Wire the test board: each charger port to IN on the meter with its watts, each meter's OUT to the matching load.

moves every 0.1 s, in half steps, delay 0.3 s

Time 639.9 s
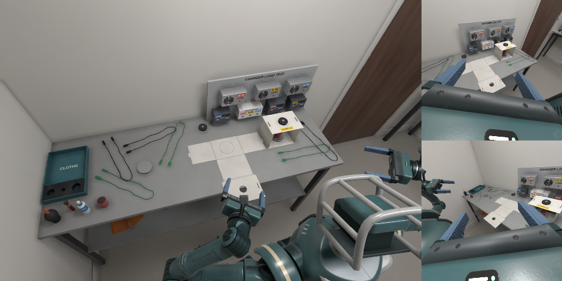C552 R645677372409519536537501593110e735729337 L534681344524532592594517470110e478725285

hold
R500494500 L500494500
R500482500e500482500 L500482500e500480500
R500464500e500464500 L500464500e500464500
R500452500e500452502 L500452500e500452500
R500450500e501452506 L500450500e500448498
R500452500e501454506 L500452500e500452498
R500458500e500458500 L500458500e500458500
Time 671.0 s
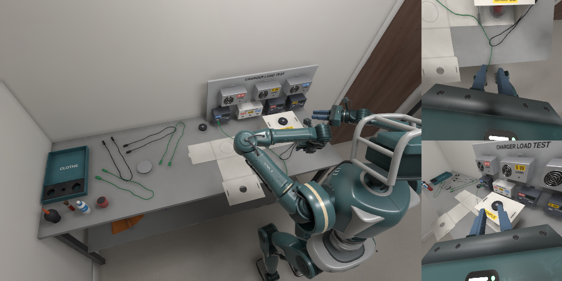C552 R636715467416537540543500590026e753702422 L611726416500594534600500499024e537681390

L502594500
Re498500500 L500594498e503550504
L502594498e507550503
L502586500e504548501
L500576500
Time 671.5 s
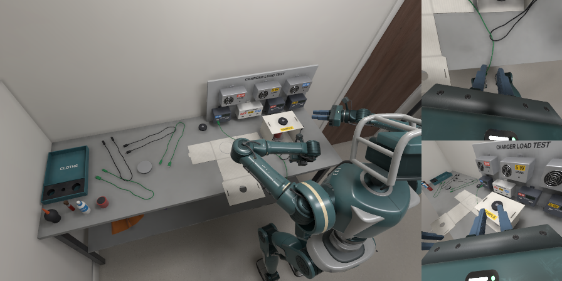C552 R636715467416538540543500590026e753702422 L612752417501594534600500499024e536696391

L500554500
L500534498
L500516500
hold
hold
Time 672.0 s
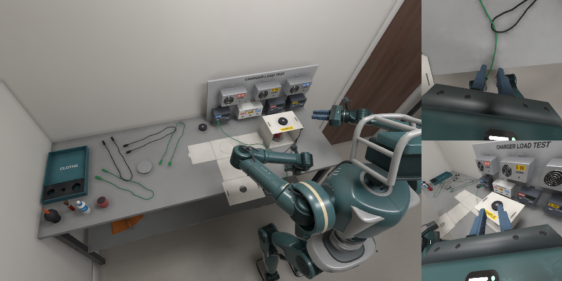C552 R636715467416537540543500590026e753702422 L612770417501594535600500499024e537707391

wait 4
L501508506
L503520514500498500497
L504530522498496500500
L506534523500496500500
L505530517
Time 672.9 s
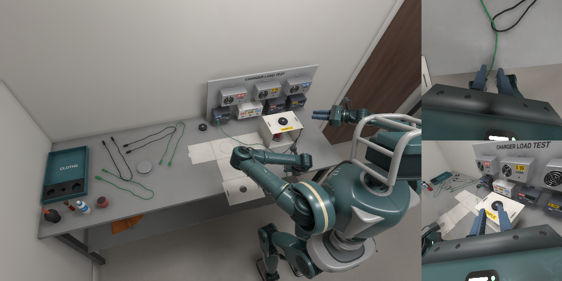C552 R636715467416537540543500590026e753702422 L612771418500594535600500500023e538708391

L501524508500498500500
L500520502
L500520500
L500516498
L500512498e502500502
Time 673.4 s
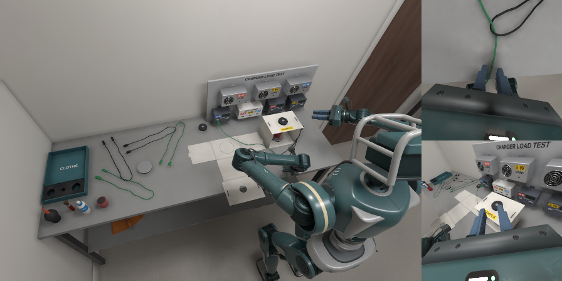C552 R636715467416537540543500590026e753702422 L613779422499594534600500503021e540713392

hold
hold
hold
L500506500500500500479
hold
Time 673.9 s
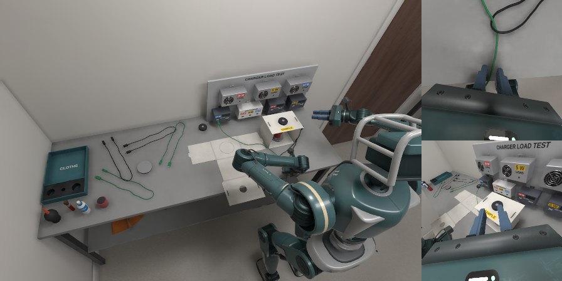C552 R636715467416537540543500590026e753702422 L613781422499594534600500502021e541713392

hold
hold
hold
hold
hold
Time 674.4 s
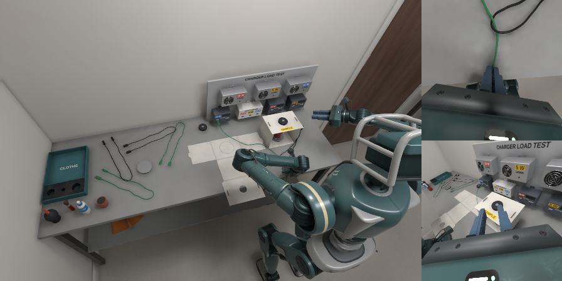C552 R636715467416537540543500590026e753702422 L613781422499594535600500502002e541713392

hold
L493508507500506498500
L484508515500514498500
L468500522500524500500
L453490529503530504500
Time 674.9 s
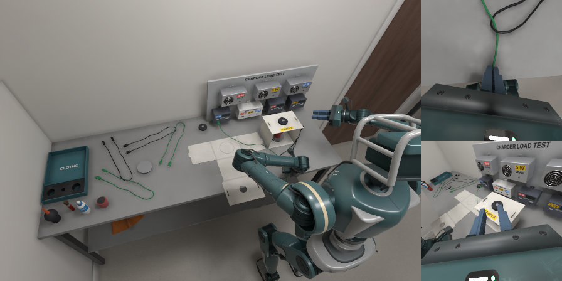C552 R636715467416537540543500590026e753702422 L613781422500594534600500501002e540713392

L453468519502536500500
L453450509500536500500
L450444505500536500500
L452446505500534500500
L462456503500528500500
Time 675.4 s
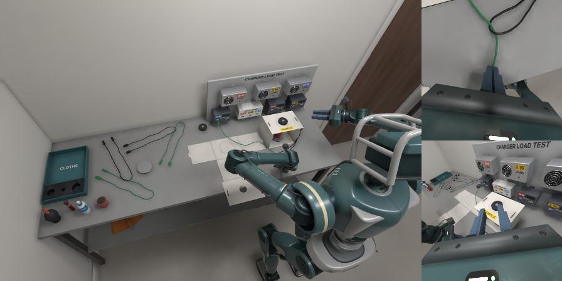C552 R636715467416537540543500590026e753702422 L602776426510594533596500473002e529703383

L474470503500520500500
L486486503500512500500
hold
hold
hold
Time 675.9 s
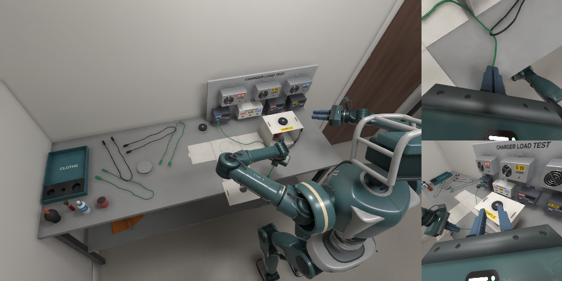C552 R636715467416537540543500590026e753702422 L593766427517594530588500452002e521695374

hold
L500494502500506500500
L501488508500514500500
L501486514500522500500
L505494515500526500500e505488507
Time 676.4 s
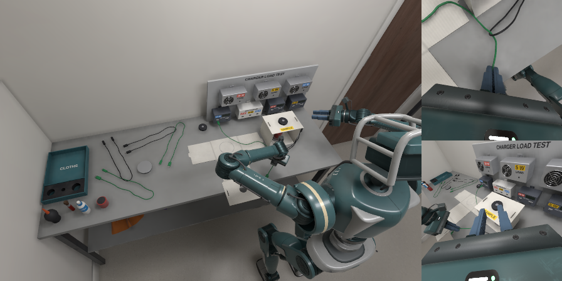C552 R636715467416537540543500590026e753702422 L593765427517594530587500450002e521695373

L511516516500522500500
L519540515500518500500
L525556512500514500500
L525558512502512500500
L520552510502510500500
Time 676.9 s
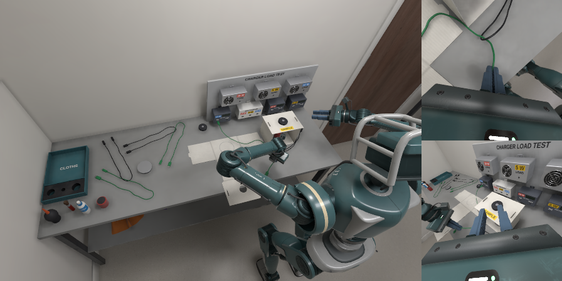C552 R636715467416537540543500590026e753702422 L596768431523594525575499434002e523695377

L516544509500508500500
L511530504
L504518501500500500517
hold
L500502500
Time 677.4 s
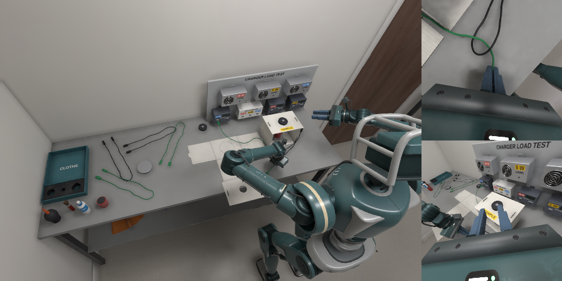C552 R636715467416538540543500590026e753702422 L601780433525594523570499428002e528703382

hold
L500498500
L500488500
L500478500500496500500e498480500
L500468502502490500500
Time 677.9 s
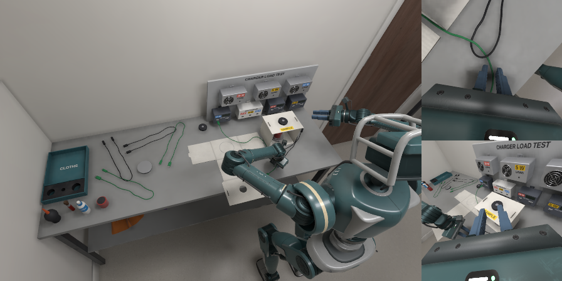C552 R636715467416537540543500590026e753702422 L601781433525594524570500429019e528703382

L501464506502482500500
L502472510502474500500
L504484511504468499500
L504492511504466499500
L504492511504464499503
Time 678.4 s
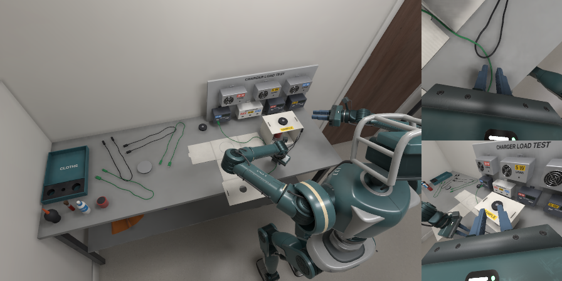C552 R636715467416537540543500590026e753702422 L601773434522594528579500438019e527699382

L502492512504464499500
L502492510504464499500e513500514
L502492510504464499500
L502492512504464499500
L502492512504464499500
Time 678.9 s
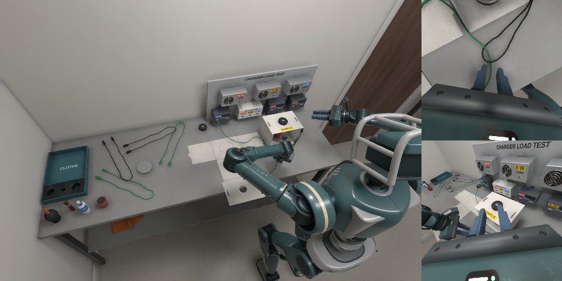C552 R636715467416537540543500590026e753702422 L602771437512592537594501467022e530701385

L502492510506464501500
L502492510506464501500
L502492510504462499500
L502492510504462499500e522498520
L502492510504464499503
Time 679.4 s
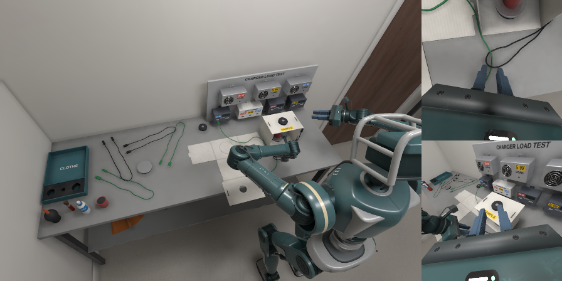C552 R636715467416537540543500590026e753702422 L602769440498590543600502500022e535703390

L502492510504466499500
L501492508504466499500
L501494506504472499500
L501496504502480500500
L501498504
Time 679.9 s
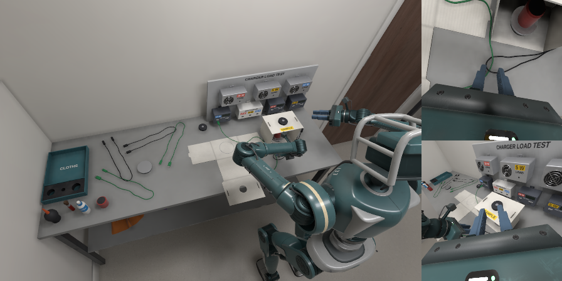C552 R636715467416537540543500590026e753702422 L603767442485589543594500533025e541704395

hold
hold
hold
hold
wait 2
L494508509505496503497
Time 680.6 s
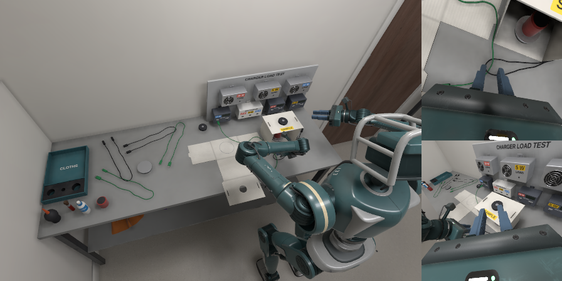C552 R636715467416537540543500590026e753702422 L603766443481589542591500541025e543704396

L490518520509494504495
L486528533514492508500
L483534542518490509500
L483536542516490507500
L484532535513492506500
L488528525509494504500
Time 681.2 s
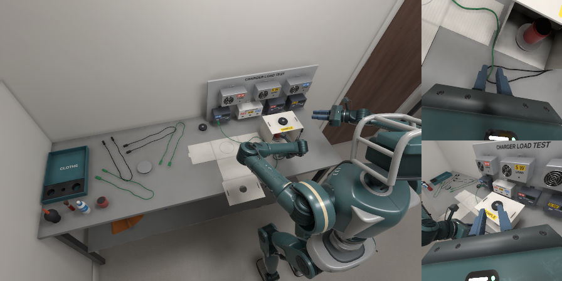C552 R636715467416537540543500590026e753702422 L600772449474583549588500547020e546708397

L493524516504498501497
L495522507e504504501
L496520503500500500500
L500514500
L502510500
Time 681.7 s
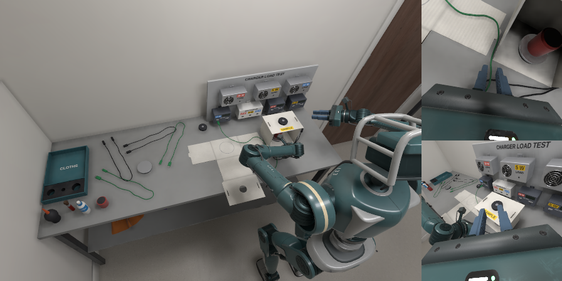C552 R636715467416537540543500590026e753702422 L597779455469579553586500550017e548712398

L500508500
hold
hold
L500508500498500500483
hold
hold
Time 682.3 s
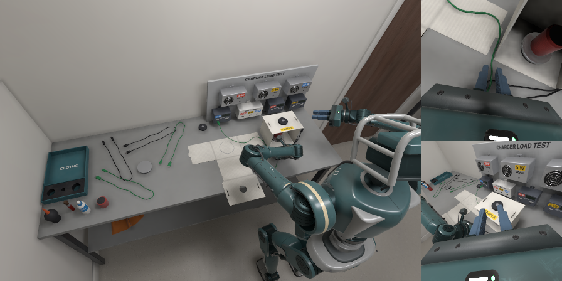C552 R636715467416537540543500590026e753702422 L597780456469579553586500551017e549713398

hold
hold
hold
hold
hold
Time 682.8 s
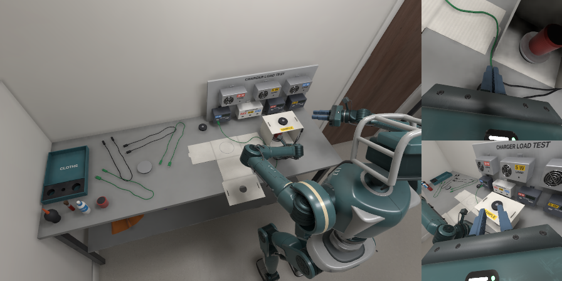C552 R636715467416537540543500590026e753702422 L598780456469579554586499550002e549713398

L487510505496498499500
L480508512
L468502522493496497500
L463490529491494496500
L472464515489492494500
L483440497489490494500
L488428488488490492500
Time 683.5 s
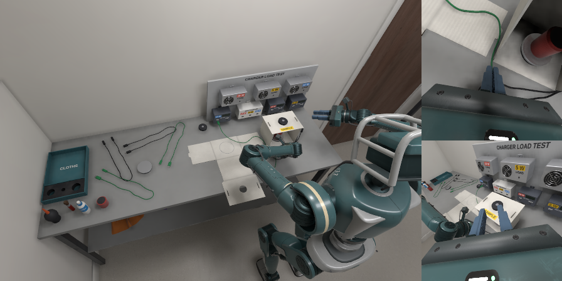C552 R636715467416537540543500590026e753702422 L594780458470581550585500552002e547711397

L487426486488490492500
L485428486489490494500
L486432488489490494500
L484436493488490492500
L485438495490490492500
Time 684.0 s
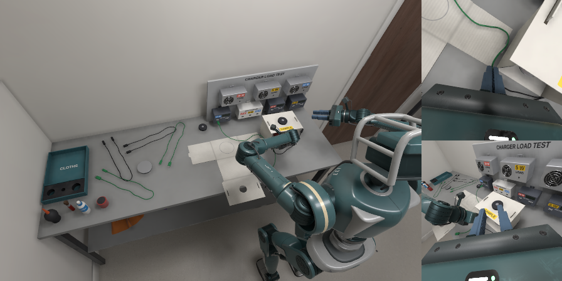C552 R636715467416537540543500590026e753702422 L589764457472588539581500559002e542702395

L483440497490490492500
L481442497490490492500e490464492
L479446496490490492500e490468492
L479450494493490493500
L477454494493492495500
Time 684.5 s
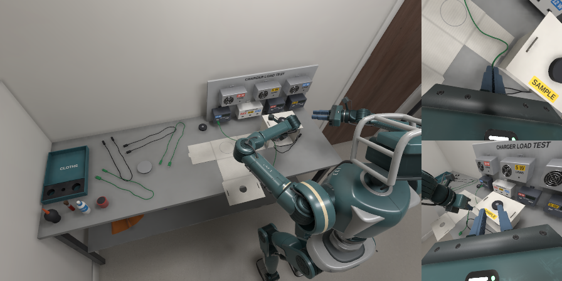C552 R636715467416537540543500590026e753702422 L585747455477593528576499565002e539694393

L477460494495492497500
L481470495495492497500
L487478496
L494488499
hold
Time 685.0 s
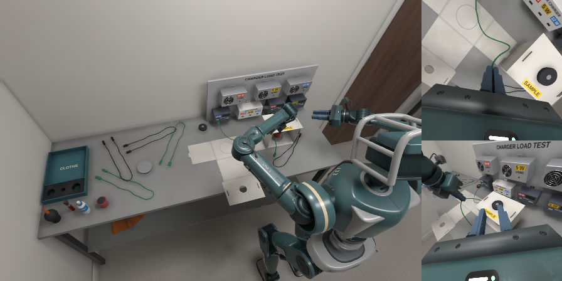C552 R636715467416537540543500590026e753702422 L580735453480596520570500571002e536689391

hold
hold
hold
hold
hold
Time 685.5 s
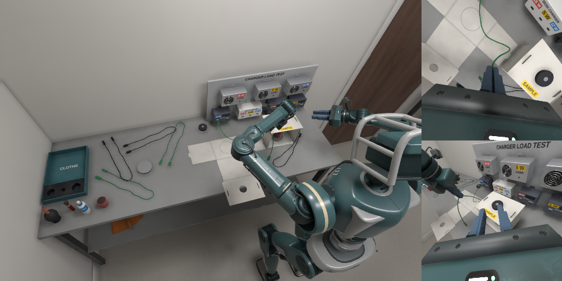C552 R636715467416537540543500590026e753702422 L578732453480596519569500572002e536688390

hold
hold
hold
hold
hold
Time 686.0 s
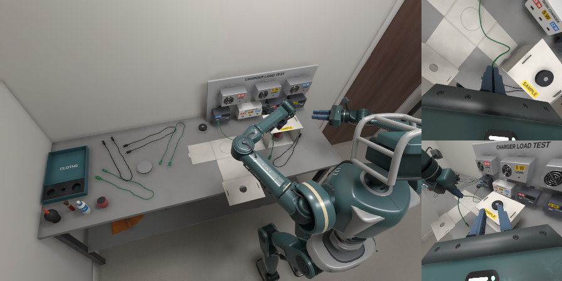C552 R636715467416537540543500590026e753702422 L578733453480596519569500572002e536688390

hold
hold
hold
hold
hold
